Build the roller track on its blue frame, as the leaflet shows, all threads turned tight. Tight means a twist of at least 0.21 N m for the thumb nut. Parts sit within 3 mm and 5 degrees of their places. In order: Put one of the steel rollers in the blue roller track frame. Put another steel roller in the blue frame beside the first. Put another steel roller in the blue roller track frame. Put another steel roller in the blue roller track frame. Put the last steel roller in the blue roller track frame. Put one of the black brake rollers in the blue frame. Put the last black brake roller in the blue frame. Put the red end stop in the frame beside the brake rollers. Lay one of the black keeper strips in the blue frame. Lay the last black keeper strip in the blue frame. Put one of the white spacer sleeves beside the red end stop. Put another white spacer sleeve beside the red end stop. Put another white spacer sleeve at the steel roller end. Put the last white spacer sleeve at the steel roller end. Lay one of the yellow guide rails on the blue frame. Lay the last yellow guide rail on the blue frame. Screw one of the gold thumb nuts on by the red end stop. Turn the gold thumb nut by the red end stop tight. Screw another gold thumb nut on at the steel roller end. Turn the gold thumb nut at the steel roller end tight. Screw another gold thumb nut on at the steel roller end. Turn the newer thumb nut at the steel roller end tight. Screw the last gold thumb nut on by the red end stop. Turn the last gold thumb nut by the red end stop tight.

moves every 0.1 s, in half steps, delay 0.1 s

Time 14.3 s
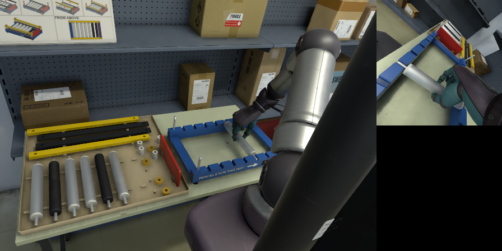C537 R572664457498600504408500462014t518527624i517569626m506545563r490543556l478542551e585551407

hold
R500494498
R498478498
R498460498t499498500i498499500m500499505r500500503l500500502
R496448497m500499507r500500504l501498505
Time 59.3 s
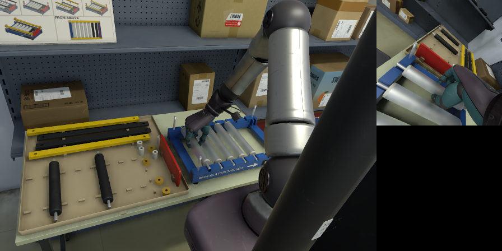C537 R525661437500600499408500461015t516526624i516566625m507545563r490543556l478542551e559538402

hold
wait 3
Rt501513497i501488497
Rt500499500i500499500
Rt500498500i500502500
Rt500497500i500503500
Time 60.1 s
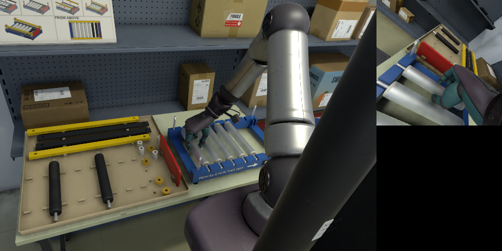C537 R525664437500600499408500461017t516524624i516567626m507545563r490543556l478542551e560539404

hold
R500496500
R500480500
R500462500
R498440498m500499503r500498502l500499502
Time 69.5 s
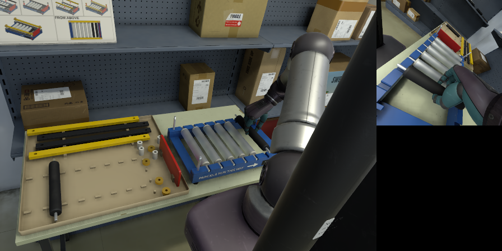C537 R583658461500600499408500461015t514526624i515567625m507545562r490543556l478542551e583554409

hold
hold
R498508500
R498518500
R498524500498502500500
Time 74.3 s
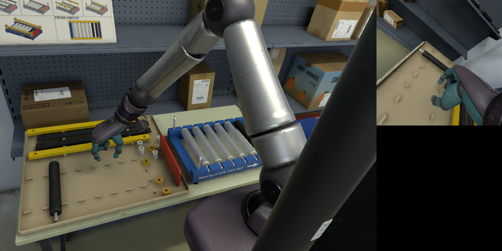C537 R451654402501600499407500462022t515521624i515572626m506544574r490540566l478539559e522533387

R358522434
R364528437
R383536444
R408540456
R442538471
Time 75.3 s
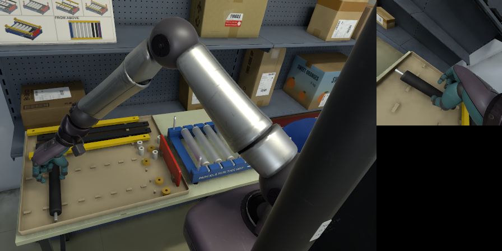C537 R417664386500600500407500463022t515521624i515572626m506544574r490540566l478539559e498548379

hold
hold
hold
R504498501
R506498501
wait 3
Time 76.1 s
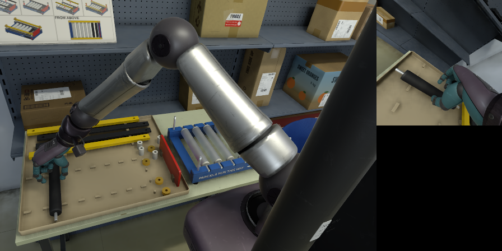C537 R417664386500600500407500463022t515521624i515572626m506544574r490540566l478539559e498548379

hold
R502508498
R501518496
R501530496
R500534498
R502532498
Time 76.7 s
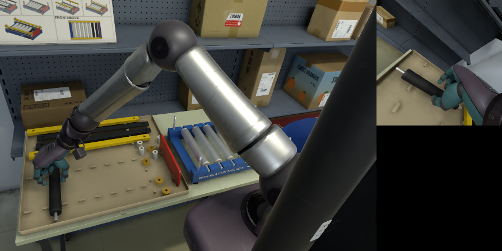C537 R417667386500600500407500463022t515521624i515572626m506544574r490540566l478539559e498550380

R504528501
R502518500
R502510500t500504500i500494500
R502506498
Ri500494500
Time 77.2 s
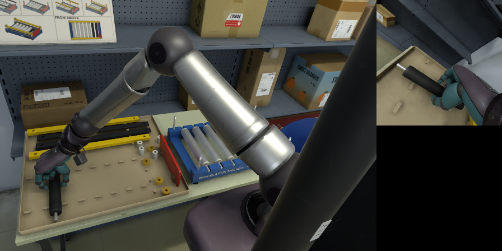C537 R417672386500600500407500463019t515523624i515570626m506544574r490540566l478539559e497554382

Rt500503501i500499500
Rt500504499i501493498
Rt501511497i502487496m500500497r500500497l501501498
R502498498t501516495i502481494
R502482498t501515496m500500497r500500497l501501497
R502462498m500500497r500500497
R502442500i503483495m500500497l501500498
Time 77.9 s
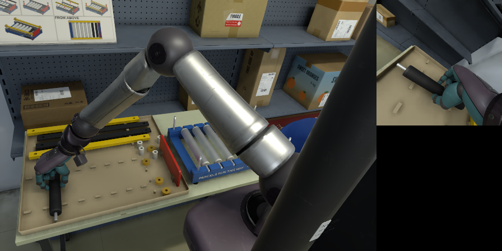C537 R417672386500600500407500463015t515526624i515567625m506544571r490540563l479540557e497554382

R506432501t502516496m500500497r500500497l500500498
R525438510m500500497l500500498
R550450520m500500497r500501497l500500498
R581456537
R608458547t501516496m500500497r500501498l500501498e571446525
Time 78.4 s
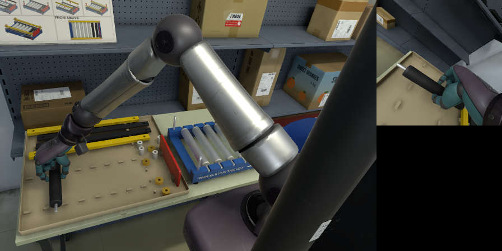C537 R420662387500600500407500463015t516525624i515567625m506544566r490540559l479540554e501546380

R627458556
R637458557m500501498r500501498l500501498
R641458560
R643460560
R643460560r499501499l500501500e586454509
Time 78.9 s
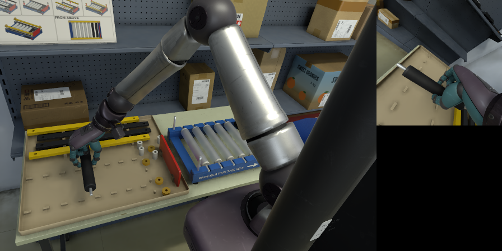C537 R442655398500600500407500463015t516525624i515567625m506545563r490542556l478541551e517535386

R643462560e581458502
R643464560500498498500
R643464560
R645466560
R646466563
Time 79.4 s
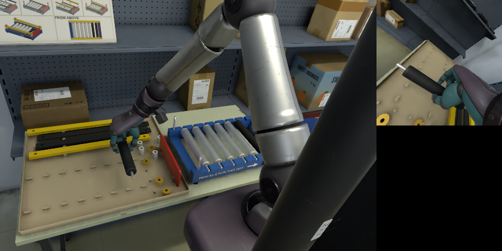C537 R469648409500600500407500462015t516525624i515567625m506545563r489543556l478542551e534527387

R646468563
R647470561e559484497
R645472560e555490498
R645472560e550494502
R644472562e552498506
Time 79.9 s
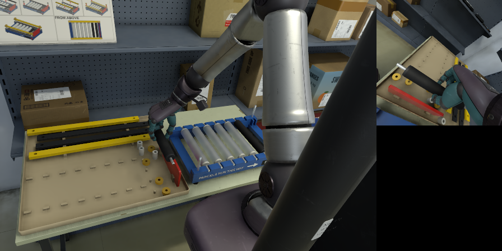C537 R496642422500600500407500462015t516525624i515566625m506545563r489543556l478542551e547523386

R646474563e551502510
R646476563e551508514
R647478561e548514517
R644480562
R644482562
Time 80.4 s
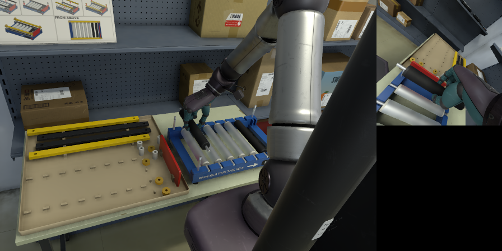C537 R521638433500600500407500462015t516525624i515566625m506545563r489543556l478542551e557523388

R646486563
R647490561
R647494561
R647498561
R647504561e554560547
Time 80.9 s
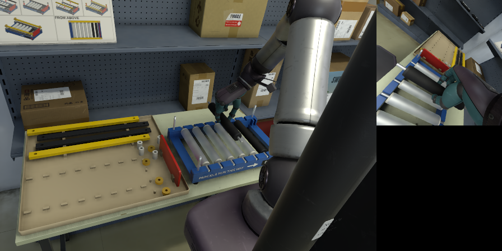C537 R551636446500600500407500462015t515525624i515566625m506545563r489543556l478542551e568528393

R645510560500498500500
R643522560
R639534559
R629556554500500498500
R612576547
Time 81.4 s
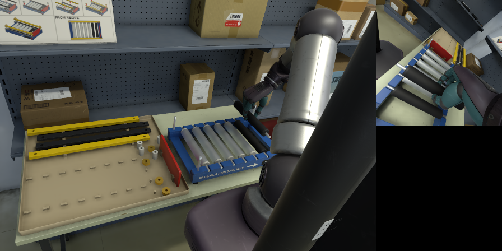C537 R576638458499600500408499462015t515525624i515566625m506545563r489543556l478542551e579541402

R580586532
R550586520
R525568508
R510548501
hold
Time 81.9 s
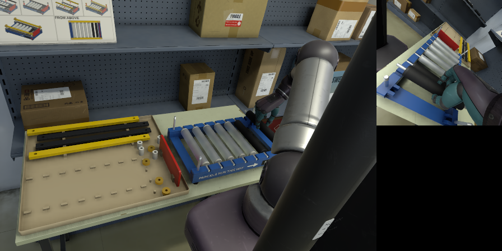C537 R594654466500600500408500462015t515525624i515566625m506545563r489543556l478542551e589560409

R500510498
hold
hold
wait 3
R496496497
R494496497
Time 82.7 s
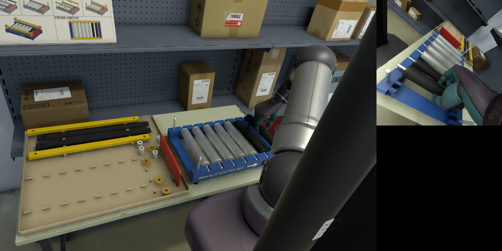C537 R595658466500600500408500462015t515525624i515566625m506545563r489543556l478542551e589562410

Ri502484496
hold
hold
hold
R500506498
R500516498
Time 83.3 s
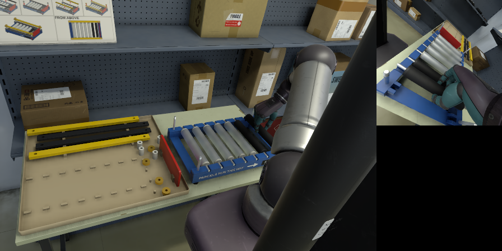C537 R594658466500600500408500462015t515525624i515567625m506545563r489543556l478542551e589562410

R500524498502500500500
R500524498
R498522498
R498518498
R498512498
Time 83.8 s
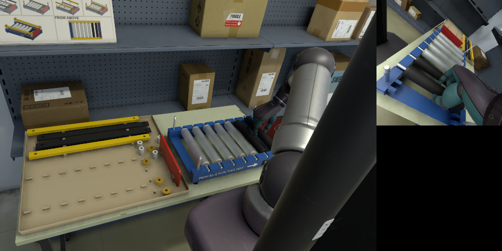C537 R594662466500600500408500462015t515525624i515567626m506545563r489543556l478542551e589564411

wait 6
R500500498
hold
hold
hold
Rt501508498i501492498
Rt501500500i500499500
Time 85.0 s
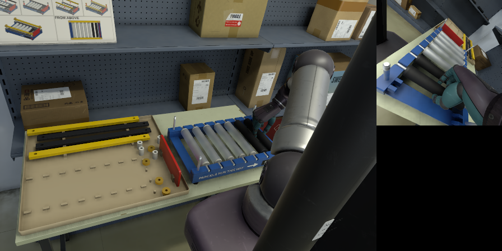C537 R594664466500600501408500462016t515525624i515567626m506545563r489543556l478542551e590566411

R498498498t500498500i500502500
R498494498t500497500i500503500
R498482498
R498464498
R500448498t500501500i500502500m500499503r500499502l500499501e489470494
R497438495t500504501i500494500m500499511r501498510l501497508
R483448489i500494500m500499511l501497508
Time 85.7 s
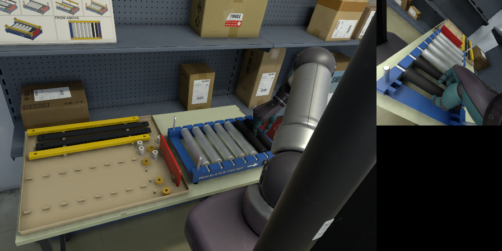C537 R594660466500600501408500462020t515522624i515570626m506545563r489542556l478542551e589563410

R463464480t499504500i500494500
R432478466500500502500t499506500i500496500
R406486453t500503499i500497499
R385488444497502504500t501508498i501491498m500500499r500500499l500500499
R374492436t500502499i500497499m499500500r499500500l501500500
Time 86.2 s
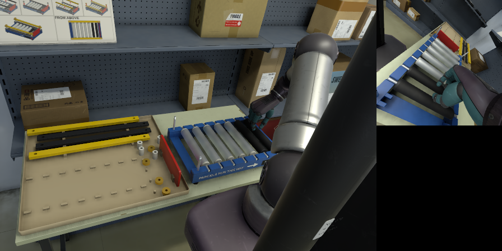C537 R587653462500600501408500462009t515529625i515563626m506544574r490541566l479539559e585553408

R368492434497502504500t501507498i501493498m500500498r500500499l500500499e445434474
R367494431497502504500t501510497i502490496m500500497r500500497l501500498e443438473
R367494431t500498501i500501501m500500501r500500501l500500501e443444473
R367496431497502504500t500501500i500500501m500500499r499500500l500501500e447450474
R367496431499502504500t499493503i498510503m500500502r500500502l500500502e450456472
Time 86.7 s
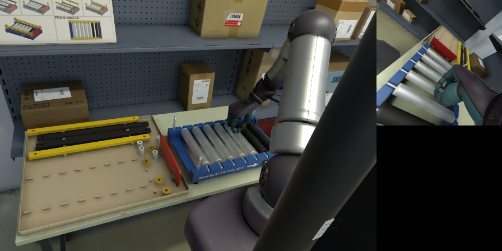C537 R562652450498600499407498463000t516538622i517553622m506544572r490540564l479539558e574540403

R367496431499502504500r500500501
R366496433499502504500
R366496433497502504500t500499500
R366498433497502504500
R367498431497502504500
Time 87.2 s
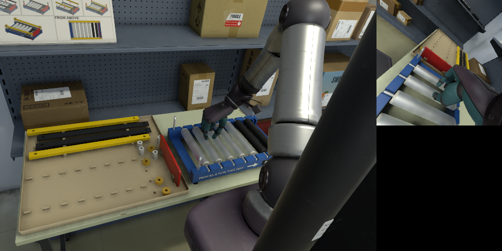C537 R539652439496600499407496464007t515531625i515562625m506544574r490540566l479539560e565532397

R369500432499502504500e452482485
R374500434499502504500e451486487
R387502443499502504500
R408502454
R438506466
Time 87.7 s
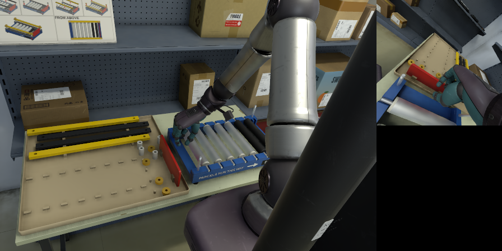C537 R511652425494600498406493465006t515531624i515562625m506544574r490540566l479539560e556529394

R465510480500502502500
hold
hold
hold
hold
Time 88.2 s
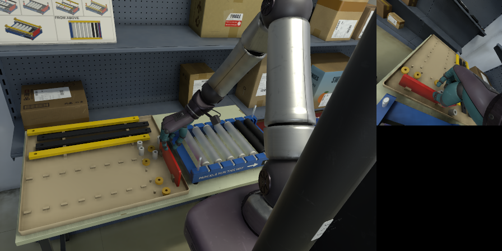C537 R503653421493600497406492466006t515531624i515562625m506544574r490540566l479539560e554529395

hold
hold
hold
R504498501
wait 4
R500514498
R500528498
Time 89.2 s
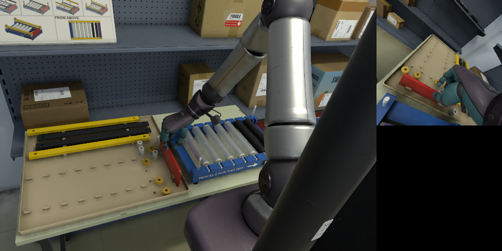C537 R503653421493600497406492467006t515531624i515562625m506544574r490540566l479539560e554529395

R500538498
R500538500
R500528498
R500518498t500505500i501495500
hold
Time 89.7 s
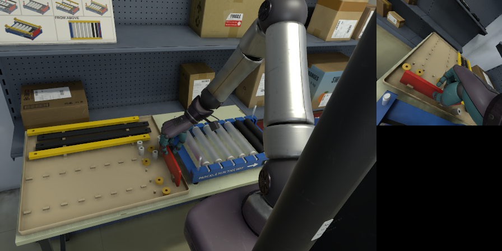C537 R503659421493600497406492467006t515531624i515562625m506544574r490540566l479539560e554533399

R502504498
Rt500504500i500495500
Rt500504500
Rt500501500i500499500
Rt501509497i502490496m500500499r500500499l500500499
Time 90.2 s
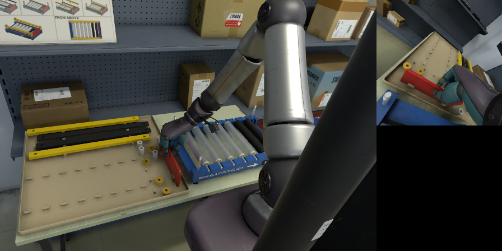C537 R503660421493600497406492467000t515536624i516557626m506544574r490540566l479539560e554534399

Rt502518492i504481491m500500497r500500497l501500497
R500498500t503524489i505476488
R500482500m500500497r500500497
R500460500t501524490i501477489m500500497r500500497l501500497
R502424498t503524490m500500497
